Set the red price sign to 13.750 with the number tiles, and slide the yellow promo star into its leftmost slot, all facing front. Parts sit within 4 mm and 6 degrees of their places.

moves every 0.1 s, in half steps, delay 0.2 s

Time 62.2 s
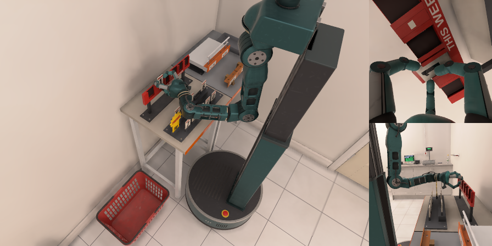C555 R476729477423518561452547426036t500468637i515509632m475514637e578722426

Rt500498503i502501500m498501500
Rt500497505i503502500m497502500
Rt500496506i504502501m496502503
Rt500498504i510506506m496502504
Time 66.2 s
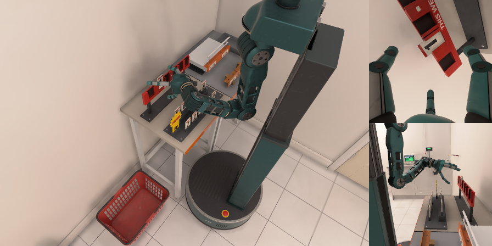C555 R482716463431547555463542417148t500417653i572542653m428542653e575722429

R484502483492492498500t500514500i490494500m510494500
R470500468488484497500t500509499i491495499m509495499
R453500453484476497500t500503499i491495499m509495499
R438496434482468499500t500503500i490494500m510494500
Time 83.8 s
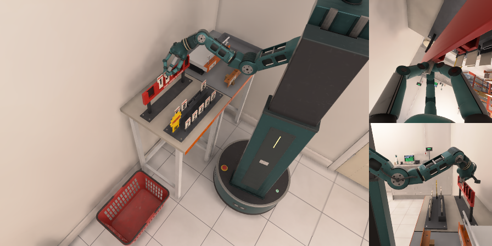C555 R486723487451566443577502437002t500487653i507504651m493504652e586705485

R500484500t500499500i502501500m498501500
R501470498t500496499i506503500m494504500
R505454489t500493498i509505500m491505500
R514448475498500501500t500495499i508504501
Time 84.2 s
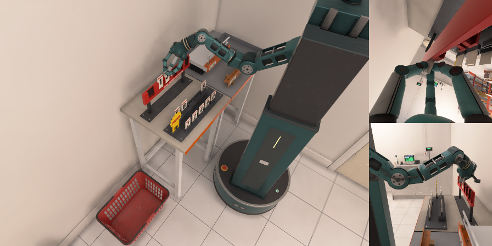C555 R486721487451566443577502437007t500485654i508505651m491505652e586704485

R527456450t500498500m495503501
R540474428498498499500
R546494414498498499500
R547512410498498501500
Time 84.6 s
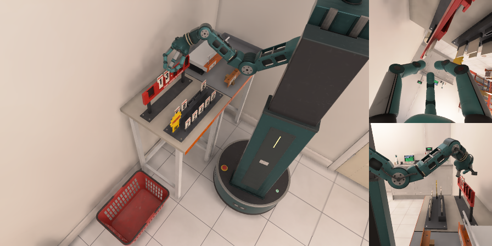C555 R489712482451565442577502436023t500479652i516509652m483510652e586705483

R547524412496496501500
R548532416496496501500
R545542417496496501500
R543550419496496501500
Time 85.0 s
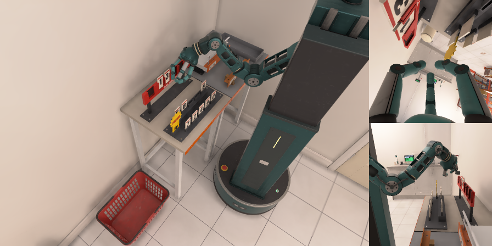C555 R499713463451564441578502437024t500480653i517510652m482510653e593715473

R541560425496498501500
R536568434496498501500
R531578445
R523584457498498501500
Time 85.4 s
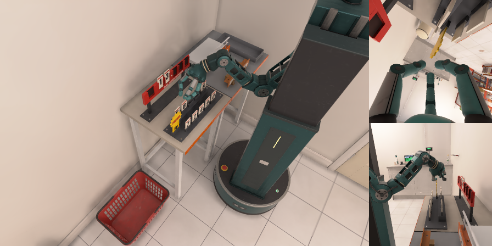C555 R508724445452562438579500439024t500480653i517510652m482510653e606724465

R516586473
R507580490
R501566498
R500554500
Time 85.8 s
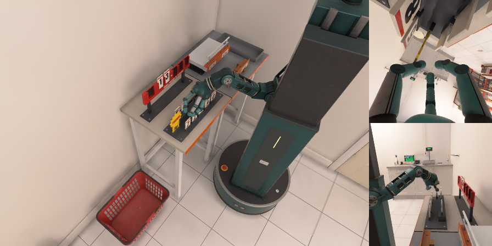C555 R514741435452560436580500440024t500480653i517510652m482510653e618729461

R500536500
R500522500
R502510501
hold
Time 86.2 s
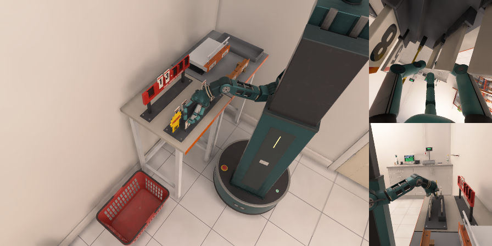C555 R514753435452560436580500440024t500480653i517510652m482510653e621730461

hold
hold
R498502501t500503500i498499500m503499500
R498504501t500505500i496498500m504497500
Rt500505500
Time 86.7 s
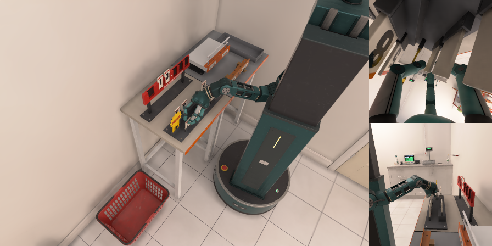C555 R514754435452560436580500440024t500480653i517510652m482510653e621730461

Rt500505500i496498500m505497500
Rt500505500i496498500m505497500
Rt500505500i496498500m505497500
Ri496498500m505497500
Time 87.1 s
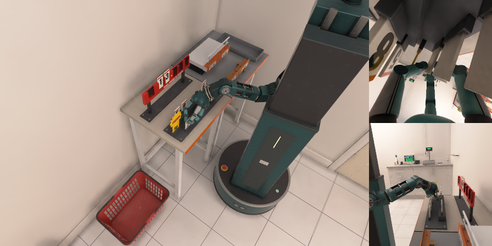C555 R514755435452560436580500440014t500485653i513508652m486508653e621730461

Rt500500499i499500500m506497499
Rm506496499
R501498498t500506497i495497497m506497496
R501484498t500514494i487492492m512493492
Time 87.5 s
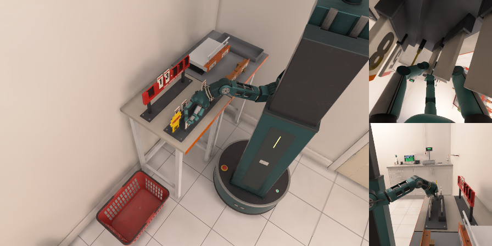C555 R514755435452560436580500440008t500487654i511506653m490506654e621730461

R500464500t500520490i480489487m518489486
R498442508t500521489i482489488m519488486
R495426515m519488486
R489418536t500519490i484490489m518489487
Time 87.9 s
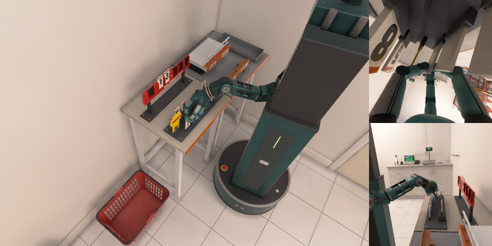C555 R514751435452560436580500440002t500488653i507504651m493504652e620730461

R483416558500500500500i484490489m518488487
R478420575i484490489m517488487
R478426583500502500500t500520489i485490489m517488487
R476432587i482490487m520489485
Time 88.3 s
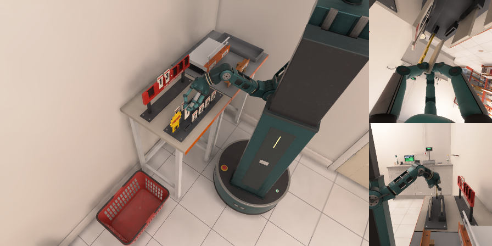C555 R512734443452560437580500439001t500488653i506504651m494504652e613727464

R476436589501502502500
R475442591
R475446593500504500500
R472448596
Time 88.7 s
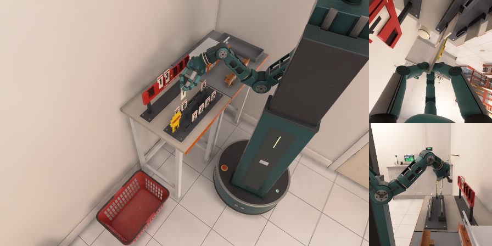C555 R507719462450560437579501438001t500488653i506504650m494504652e602721473

R471452598502502501500
R474460595
R476470587
R480484573
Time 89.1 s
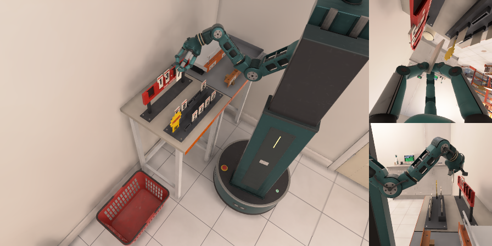C555 R501708482449560438578501437001t500488653i506504650m494504652e593711485

R485498558499502502500
R490510533
R497516512502502501500
R499512502
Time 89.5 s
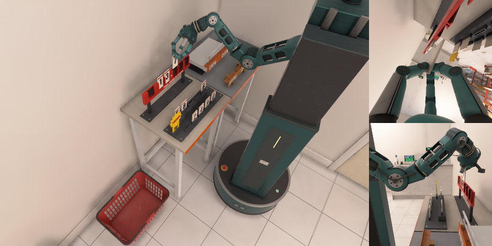C555 R496704499449560438578501437001t500488653i506504650m494504652e589703494

hold
hold
hold
R501504498502500499500
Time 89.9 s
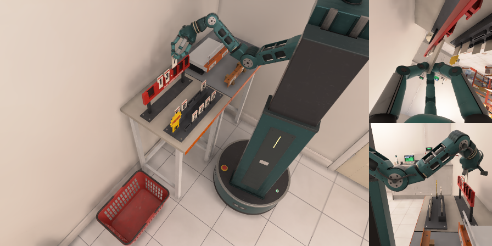C555 R496707500448560439577502436001t500488653i506504650m494504652e589703494

R499508498504500499500
R499512498
R501516498
R502520501
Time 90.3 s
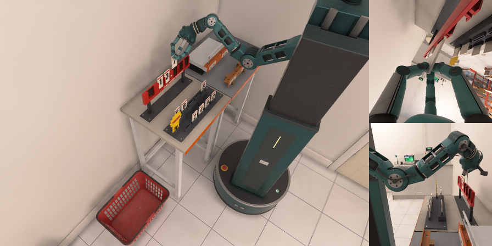C555 R496708500449562440577503436001t500488653i506504650m494504652e589703494

R500526500
R500534500
R501542498
R500542500
